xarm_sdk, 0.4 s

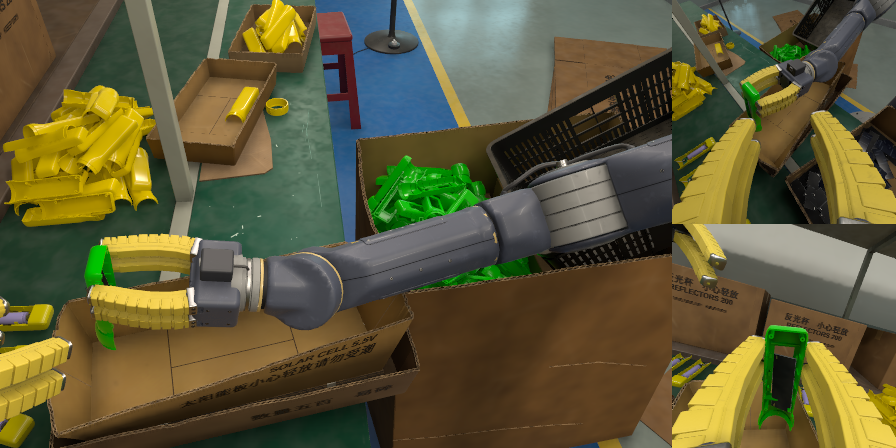R 722 341 990, 67 72 19, 70 -69 16, 40. L 631 446 1063, 15 -83 -53, -99 -16 -2, 61. Camera 248 485 1453, 49 -56 -67, -76 -65 0
right.set_servo_cartesian([722.1, 341.5, 990.1, 39.4, -75.6, -173.0])
right.set_gripper_position(311)
left.set_servo_cartesian([630.6, 446.3, 1063.5, -178.1, -57.8, -82.1])
left.set_gripper_position(467)

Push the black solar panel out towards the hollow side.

right.set_servo_cartesian([725.6, 338.9, 990.5, 28.3, -77.0, -162.8])
right.set_gripper_position(234)
left.set_servo_cartesian([630.4, 446.1, 1063.7, -178.1, -57.8, -82.2])
left.set_gripper_position(463)
